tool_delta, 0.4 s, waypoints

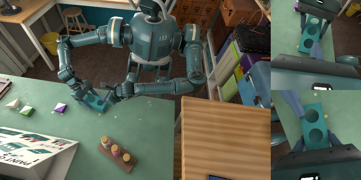R -239 700 432, 46 86 -22, -38 -3 -92, 71. L -169 655 427, -67 70 24, 35 1 94, 0. Base. Camera 725, 1 81 59, 100 -1 0

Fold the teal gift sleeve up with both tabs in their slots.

R499500502500500500499 L493502507500500500501 B500501500
